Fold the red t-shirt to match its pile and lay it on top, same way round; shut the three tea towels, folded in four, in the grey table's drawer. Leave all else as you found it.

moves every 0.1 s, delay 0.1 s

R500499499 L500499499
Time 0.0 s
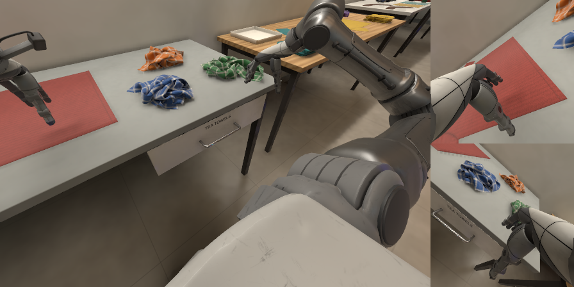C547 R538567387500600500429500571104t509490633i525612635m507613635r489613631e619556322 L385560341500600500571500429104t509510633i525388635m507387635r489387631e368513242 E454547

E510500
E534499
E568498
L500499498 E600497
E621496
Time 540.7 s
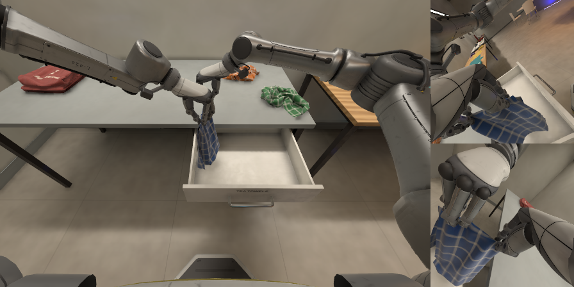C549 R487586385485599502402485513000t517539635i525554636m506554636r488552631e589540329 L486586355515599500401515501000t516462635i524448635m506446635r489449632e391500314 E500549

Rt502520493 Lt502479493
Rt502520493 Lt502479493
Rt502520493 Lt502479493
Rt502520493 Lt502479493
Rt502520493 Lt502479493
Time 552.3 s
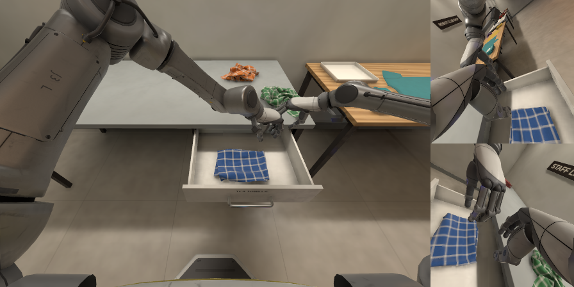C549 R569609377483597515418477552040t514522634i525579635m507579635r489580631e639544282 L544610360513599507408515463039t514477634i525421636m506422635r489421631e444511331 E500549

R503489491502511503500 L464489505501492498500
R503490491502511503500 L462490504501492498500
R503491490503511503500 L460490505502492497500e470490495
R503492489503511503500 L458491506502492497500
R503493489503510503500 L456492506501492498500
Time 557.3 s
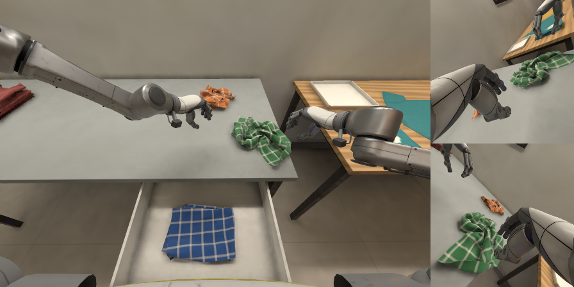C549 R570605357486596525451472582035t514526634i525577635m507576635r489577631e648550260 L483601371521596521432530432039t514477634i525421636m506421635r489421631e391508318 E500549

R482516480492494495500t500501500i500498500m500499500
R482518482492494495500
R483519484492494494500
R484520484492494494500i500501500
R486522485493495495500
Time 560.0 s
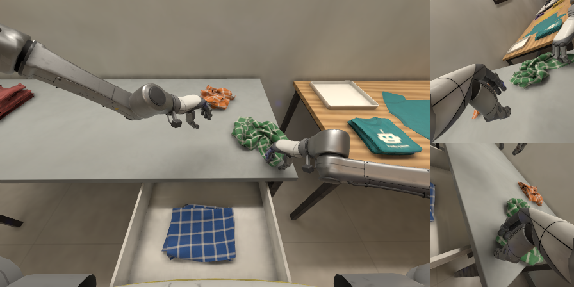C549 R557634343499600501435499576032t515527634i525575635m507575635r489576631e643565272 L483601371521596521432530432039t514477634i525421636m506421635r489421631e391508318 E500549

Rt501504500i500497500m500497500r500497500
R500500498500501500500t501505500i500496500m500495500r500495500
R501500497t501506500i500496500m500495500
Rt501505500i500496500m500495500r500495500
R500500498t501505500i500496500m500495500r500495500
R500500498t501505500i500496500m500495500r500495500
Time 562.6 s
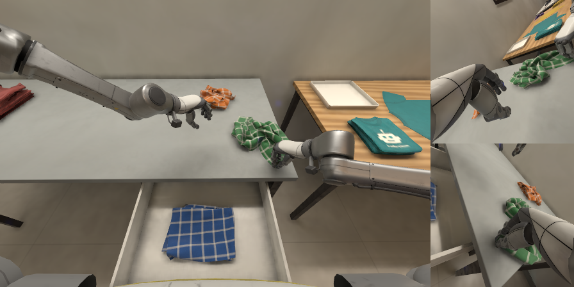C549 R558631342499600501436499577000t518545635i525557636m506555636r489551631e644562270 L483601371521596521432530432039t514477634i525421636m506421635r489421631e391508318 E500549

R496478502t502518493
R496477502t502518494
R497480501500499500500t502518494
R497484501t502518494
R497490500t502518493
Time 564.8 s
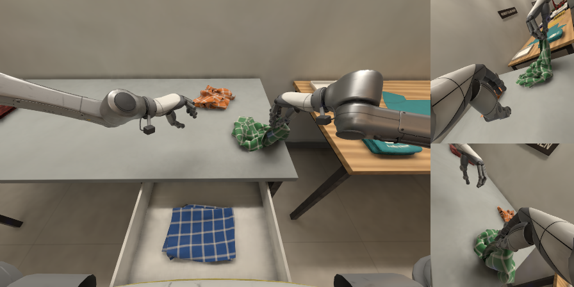C549 R547586357487598517438479575000t518545635i525556636m506554636r489551631e642546279 L468595366530591530434543438039t514477634i525421636m506421635r489421631e367519302 E500549

R488460512505500505500t502519494 L489492494503501496500e482517484
R487461511506501505500t502518493e494491512 L490493494504501496500e482522484
R486461510506501505500t502518493 L490493494504501495500e480525482
R486460509506501505500t502518493 L491492494505501494500e483528483
R486461510507501505500t502519494 L491492494505501494500
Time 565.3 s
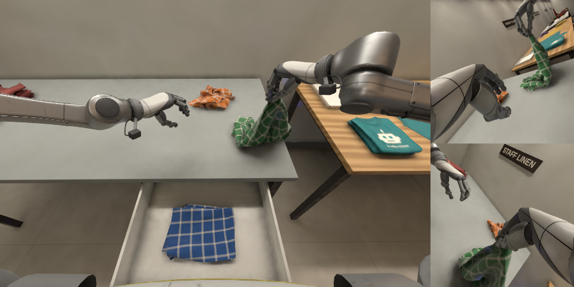C549 R540565364479594526441466573000t518545635i525556636m506554636r489551631e639541285 L463591364538586535437552442039t514477634i525421636m506421635r489421631e357529293 E500549

R485461510507501505500t502519494 L492492494505501494500
R483460509506501505500t502519493 L492492495505501494500
R483460508506501505500t502518493 L494492495505502493500
R484460508507501505500t502518493 L494492495505502494500
R484461508507501504500t502518493 L495492495505501494500
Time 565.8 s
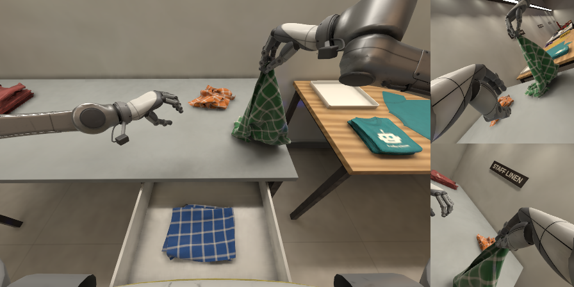C549 R532546370472589536445455570000t518545636i525556636m506554636r489551631e634539292 L459587362547578541442562448039t514477634i525421636m506421635r489421631e350543284 E500549

R485461507506501504500t502519493 L495491495505501494500
R485460506506501505500t502519493 L495491495505501494500
R486459505507501505500t502519493 L494491495506501493500
R487460504507501505500t502519493 L496491495506501493500
R488460504507501505500t502519493e487489513 L495492496505500494500
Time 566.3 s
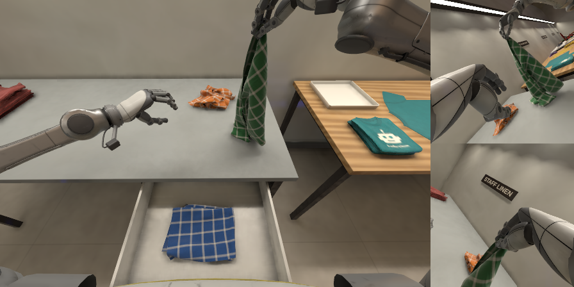C549 R523523375465581547451441565000t518545635i525556635m506554636r489551631e626534303 L455582360556568548448574456039t514477634i525421636m506421635r489421631e350578270 E500549

R489459503507501505500t502519493e488489512 L497491496505500494500
R490458501507500505500t502519493 L497492495505500494500
R491459501507500505500t502519493 L498492495505500495500
R492458501507500505500t502519493 L498492496505500495500
R493458501507500505500t502519493 L498492496504500495500
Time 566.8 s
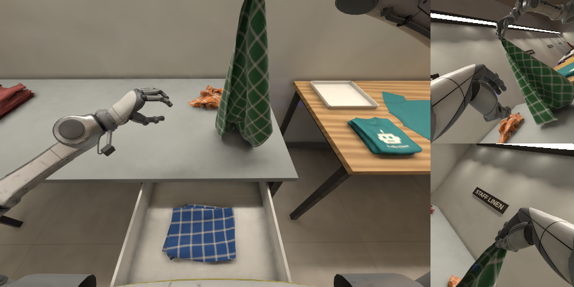C549 R517501377459572556457430558000t517545635i525556635m506554636r489551631e620528309 L453578359562558553456582463039t514477634i525421636m506421635r489421631e355595263 E500549

R493457500507500505500t502519493 L497492496504500495500
R493457500507500506500t502519493 L498491496504500495500
R494459499506500505500t502519493 L498492496504500495500
R496466499505500504500t502519493 L499494497504500496500
R498474498505500503500t502519493 L500496497503500497500
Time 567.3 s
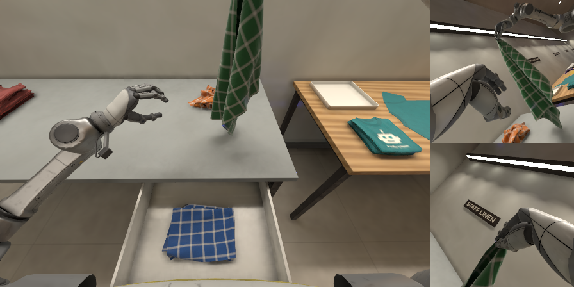C549 R513479378453561564463421549000t517545635i525556635m506554636r489551631e613522313 L452574357567548557464588469039t514477634i525421636m506421635r489421631e362607259 E500549

R499486498t502519493 L501497498
Rt502519493
Rt502519493
R501500499t502519493
Rt502519493
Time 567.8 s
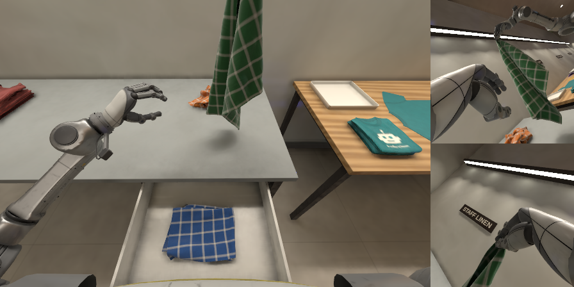C549 R512474378452558566465419547000t517545635i525556635m506554636r489551631e611521314 L452573357568546558465589471039t514477634i525421636m506421635r489421631e363608259 E500549

Rt502519493 L500499499
R502500498t502519493
Rt502519493
Rt502519493
Rt502519493
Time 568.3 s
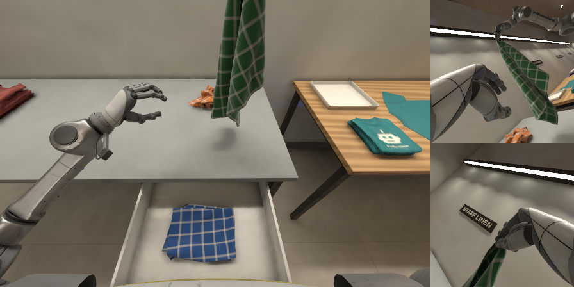C549 R512474378452558566465419547000t517545635i525556635m506554636r489551631e612522314 L452573357568546558465589471039t514477634i525421636m506421635r489421631e363608259 E500549

Rt502519493
Rt502519493
Rt502519493
Rt502519493
Rt502519493
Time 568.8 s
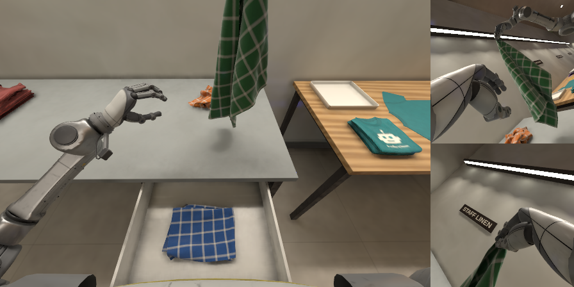C549 R512474378452558566465419547000t517545635i525556635m506554636r489551631e612522314 L452573357568546558465589471039t514477634i525421636m506421635r489421631e363608259 E500549

Rt502519493
Rt502519493
Rt502519493
Rt502519493
Rt502519493
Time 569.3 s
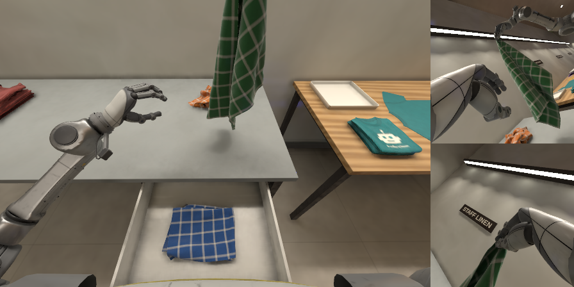C549 R512474378452558566465419547000t517545635i525556635m506554636r489551631e612522314 L452573357568546558465589471039t514477634i525421636m506421635r489421631e363608259 E500549

Rt502519493
Rt502519493
Rt502519493
Rt502519493
Rt502519493
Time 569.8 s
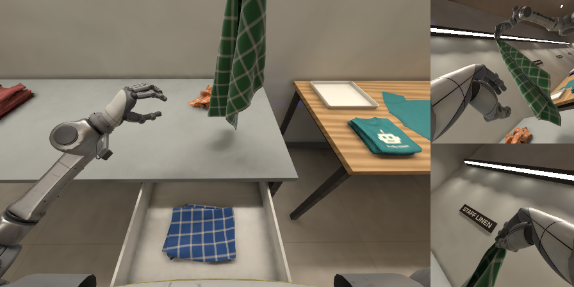C549 R512474378452558566465419547000t517545635i525556635m506554636r489551631e612522314 L452573357568546558465589471039t514477634i525421636m506421635r489421631e363608259 E500549

Rt502519493
Rt502519493
Rt502519493
Rt502519493
Rt502519493
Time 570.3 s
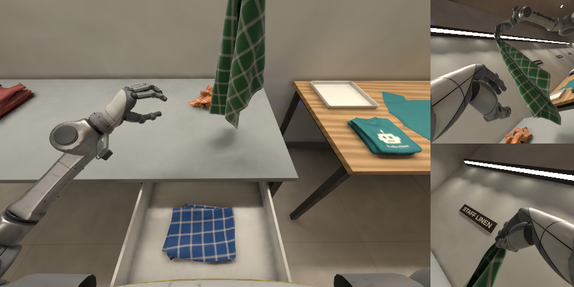C549 R512474378452558566465419547000t517545635i525556635m506554636r489551631e612522314 L452573357568546558465589471039t514477634i525421636m506421635r489421631e363608259 E500549

Rt502519493
Rt502519493
Rt502519493
Rt502519493
Rt502519493
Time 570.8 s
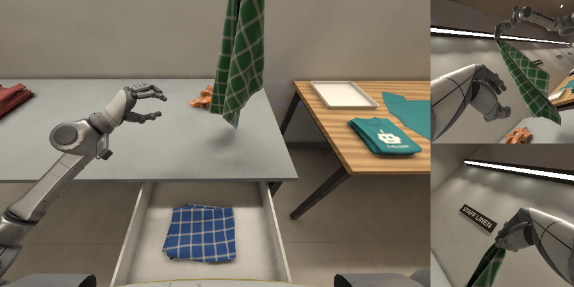C549 R512474378452558566465419547000t517545635i525556635m506554636r489551631e612522314 L452573357568546558465589471039t514477634i525421636m506421635r489421631e363608259 E500549

Rt502519493
Rt502519493
Rt502519493
Rt502519493
Rt502519493
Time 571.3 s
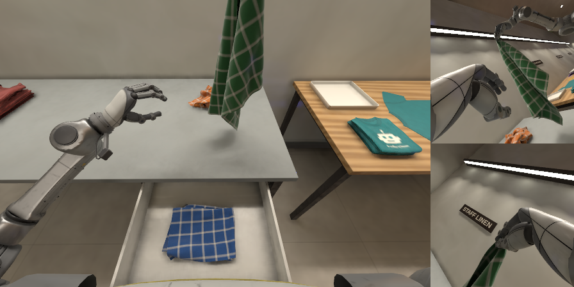C549 R512474378452558566465419547000t517545635i525556635m506554636r489551631e612522314 L452573357568546558465589471039t514477634i525421636m506421635r489421631e363608259 E500549

Rt502519493
Rt502519493
Rt502519493
Rt502519493
Rt502519493
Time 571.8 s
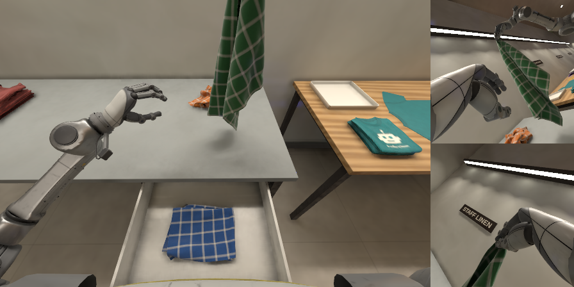C549 R512474378452558566465419547000t517545635i525556635m506554636r489551631e612522314 L452573357568546558465589471039t514477634i525421636m506421635r489421631e363608259 E500549

Rt502519493
Rt502519493
Rt502519493
Rt502519493
Rt502519493
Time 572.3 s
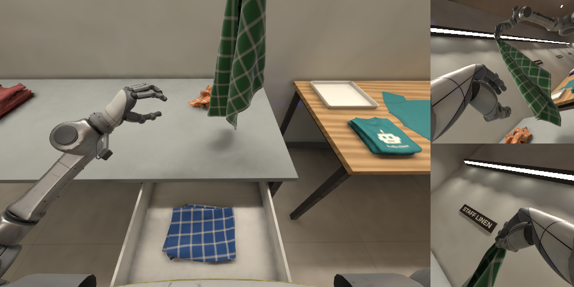C549 R512474378452558566465419547000t517545635i525556635m506554636r489551631e612522314 L452573357568546558465589471039t514477634i525421636m506421635r489421631e363608259 E500549

Rt502519493
Rt502519493
Rt502519493
Rt502519493
Rt502519493
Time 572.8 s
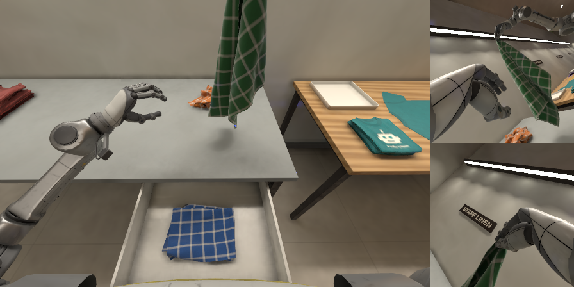C549 R512474378452558566465419547000t517545635i525556635m506554636r489551631e612522314 L452573357568546558465589471039t514477634i525421636m506421635r489421631e363608259 E500549

Rt502519493
Rt502519493
Rt502519493
Rt502519493
Rt502519493
Rt502519493
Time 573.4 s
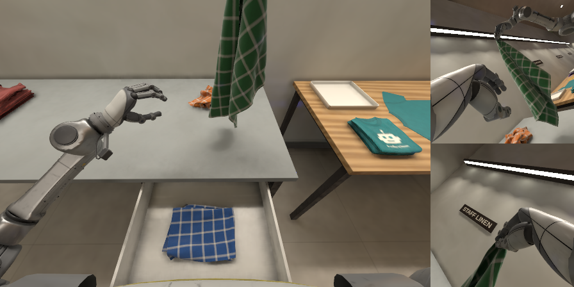C549 R512474378452558566465419547000t517545635i525556635m506554636r489551631e612522314 L452573357568546558465589471039t514477634i525421636m506421635r489421631e363608259 E500549

Rt502519493
Rt502519493
Rt502519493
Rt502519493
Rt502519493
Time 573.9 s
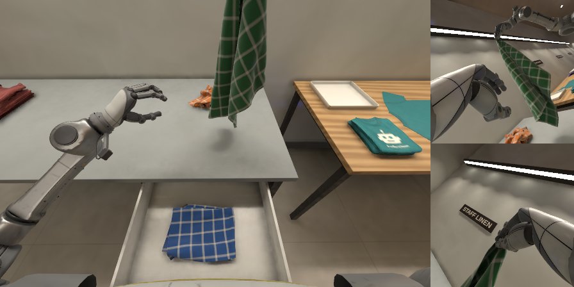C549 R512474378452558566465419547000t517545635i525556635m506554636r489551631e612522314 L452573357568546558465589471039t514477634i525421636m506421635r489421631e363608259 E500549

Rt502519493
Rt502519493
Rt502519493
Rt502519493
Rt502519493
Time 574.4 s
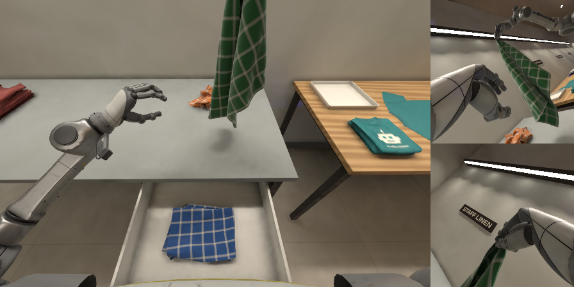C549 R512474378452558566465419547000t517545635i525556635m506554636r489551631e612522314 L452573357568546558465589471039t514477634i525421636m506421635r489421631e363608259 E500549

Rt502519493
Rt502519493
Rt502519493
Rt502519493
Rt502519493 Lt500501500i500498500m500498500r500498500
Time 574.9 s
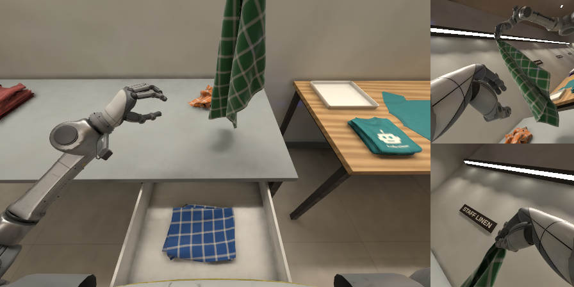C549 R512474378452558566465419547000t517545635i525556635m506554636r489551631e612522314 L452573357568546558465589471039t514477634i525421636m506421635r489421631e363608259 E500549

Rt502519493 L501503497499498498500t499505500i500495500m500495500r500495500
Rt502519493 L502508495497496495500t499506500i500494500m500494500r500494500
R501499498t502519493 L504513493495494493500m500496500
Rt502519493 L506516491494492491500
Rt502519493 L506518491493491490500
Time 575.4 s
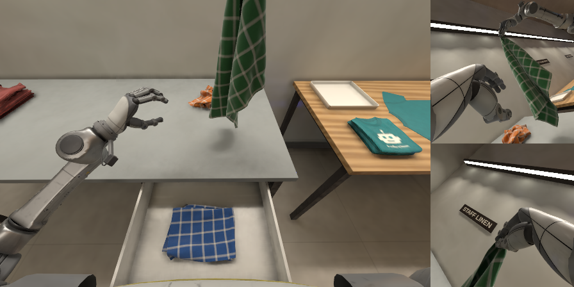C549 R512474378452558566465419547000t517545635i525556635m506554636r489551631e612522314 L453578355567543561477590462051t513483634i525415636m506415635r489415631e364611253 E500549

Rt502519493 L507518492493491490500
Rt502519493 L508518493493491490500e495496495
Rt502519493 L510517493492491490500e495495500
Rt502519493 L510516494493491490500e500499502
Rt502519493 L511516495493491490500e506506503
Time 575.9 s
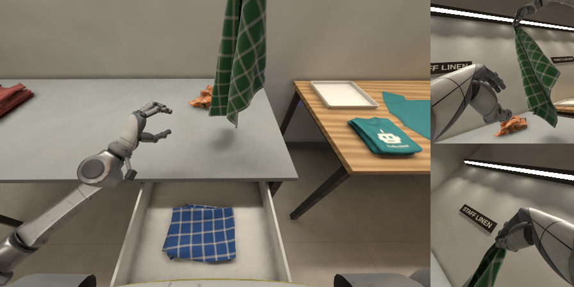C549 R512474379452558566465419547000t517545635i525556635m506554636r489551631e612522314 L457587352564539566502585448052t513483634i525415636m506415635r489415631e364611249 E500549

Rt502519493 L511515495493491490500e512512503
Rt502519493 L512515496492491491500e517517503
Rt502519493 L513514496492491491500e521520502
Rt502519493 L514513496492491491500e525523502
Rt502519493 L514512497493490490500e529525501
